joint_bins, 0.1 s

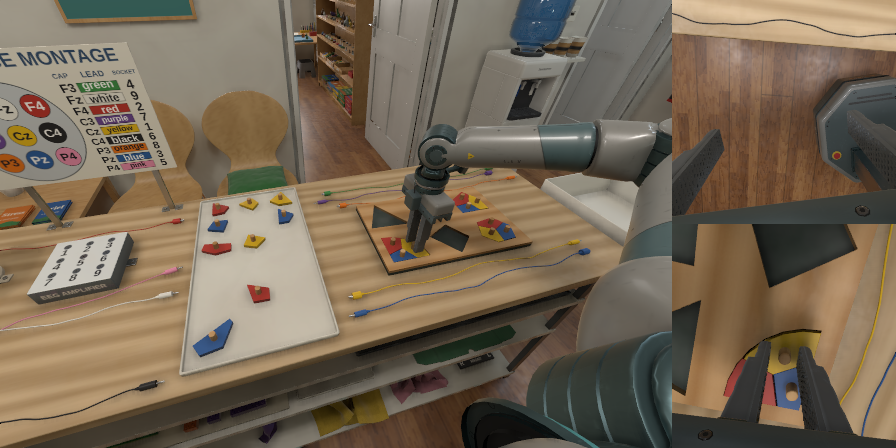R joints 106 76 -116 115 -90 79 138, 487 -467 41, 0 0 -100, -98 18 0, 28. L joints -5 120 12 130 118 -76 41, 390 410 228, 0 0 -100, 0 -100 0, 128. Torso joints 622. Base. Head -29 41. Camera 127 -41 556, 66 -36 -66, -48 -88 0

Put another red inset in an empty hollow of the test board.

130 123 131 127 132 132 128 55 128 128 128 128 128 128 128 255 128 128 128 128 128 128
